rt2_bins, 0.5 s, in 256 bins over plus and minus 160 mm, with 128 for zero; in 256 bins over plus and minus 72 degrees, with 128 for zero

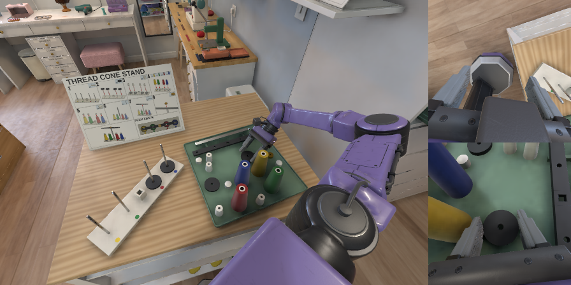R 381 -488 25, 8 69 -72, 99 -12 0, 56. L 427 278 228, 0 0 -100, 56 -83 0, 94. Base. Camera 109 -53 641, 50 -45 -74, -67 -74 0

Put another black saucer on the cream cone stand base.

0 131 141 162 128 128 123 129 128 128 128 128 128 128 0 128 128 128
